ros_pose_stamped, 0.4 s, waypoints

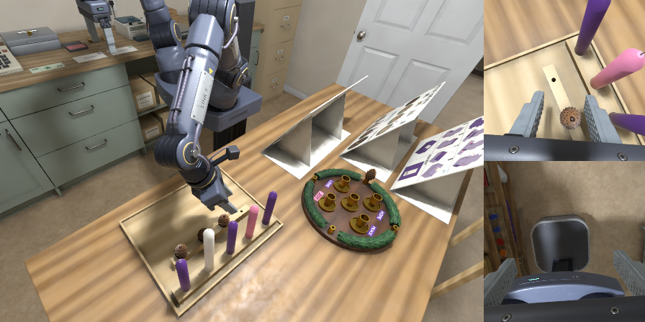R 373 -58 336, 0 0 -100, 0 -100 0, 110. L 383 553 122, -44 26 -86, 51 86 0, 45. Base. Camera 667 812 643, -55 -46 -69, -70 71 9
right_pose: {position: {x: 0.3729, y: -0.0576, z: 0.3362}, orientation: {x: 1.000, y: 0.000, z: -0.001, w: 0.001}}
right_gripper: {position: 0.1100}
left_pose: {position: {x: 0.3831, y: 0.5531, z: 0.1224}, orientation: {x: -0.257, y: -0.929, z: -0.069, w: 0.258}}
left_gripper: {position: 0.0455}
base: {forward: 0.0000, left: 0.0000, turn_left: 0.000}

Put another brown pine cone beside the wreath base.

right_pose: {position: {x: 0.3729, y: -0.0576, z: 0.3362}, orientation: {x: 1.000, y: 0.000, z: -0.001, w: 0.000}}
left_pose: {position: {x: 0.4048, y: 0.5544, z: 0.1045}, orientation: {x: -0.224, y: -0.935, z: -0.064, w: 0.267}}
base: {forward: -0.0001, left: 0.0000, turn_left: 0.000}
